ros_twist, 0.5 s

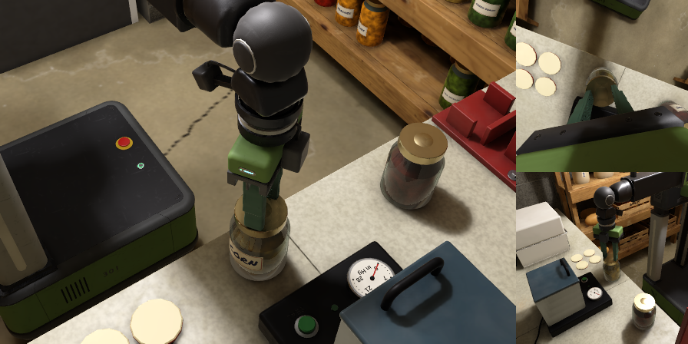R 92 -742 129, 0 0 -100, 84 55 0, 40. Camera -189 -1098 759, 38 50 -78, 82 -57 3

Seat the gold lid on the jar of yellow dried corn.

twist: {linear: {x: -0.001, y: 0.000, z: 0.084}, angular: {x: 0.00, y: 0.00, z: 0.00}}
gripper: {position: 0.040}
